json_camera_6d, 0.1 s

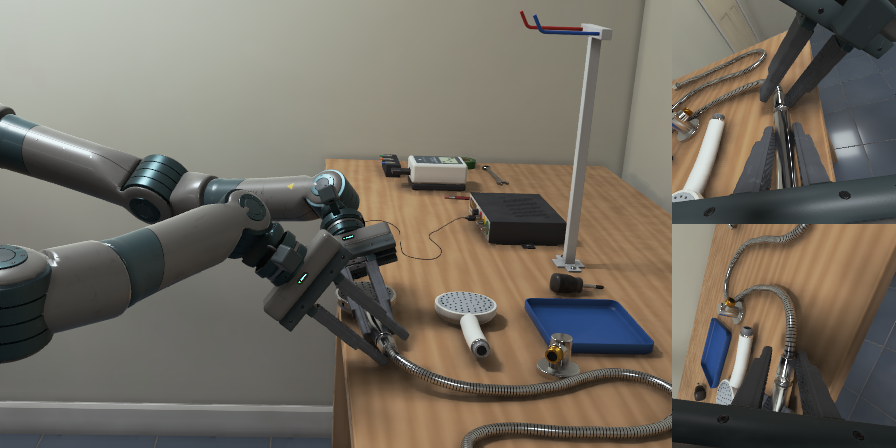R 70 160 1183, 76 62 18, -63 77 3, 33. L 60 146 1255, 25 73 -63, -96 27 -7, 25. Camera 529, 4 -96 -29
{"right": {"position": [0.070, 0.160, 1.183], "rotation": [0.125, 0.134, -0.983, -0.633, 0.774, 0.025], "gripper": 0.033}, "left": {"position": [0.060, 0.146, 1.255], "rotation": [-0.121, -0.625, -0.771, -0.960, 0.272, -0.070], "gripper": 0.025}}

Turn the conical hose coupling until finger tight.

{"right": {"position": [0.071, 0.157, 1.185], "rotation": [0.136, 0.141, -0.981, -0.629, 0.777, 0.025], "gripper": 0.000}, "left": {"position": [0.060, 0.146, 1.255], "rotation": [-0.122, -0.626, -0.770, -0.960, 0.271, -0.068], "gripper": 0.000}}
